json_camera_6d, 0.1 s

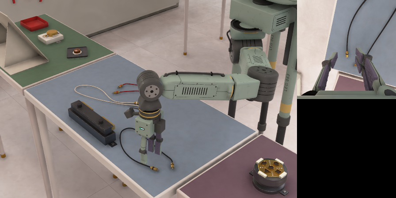R 3 170 1347, 0 85 52, 52 -45 73, 51. Base. Camera 938, -2 -84 -54
{"arm": {"position": [0.003, 0.170, 1.347], "rotation": [-0.851, -0.276, 0.446, 0.525, -0.445, 0.725], "gripper": 0.051}, "base": [0.000, 0.000, 0.000]}

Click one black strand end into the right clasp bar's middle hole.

{"arm": {"position": [0.003, 0.173, 1.348], "rotation": [-0.855, -0.266, 0.446, 0.519, -0.470, 0.714], "gripper": 0.051}, "base": [0.000, 0.000, 0.000]}
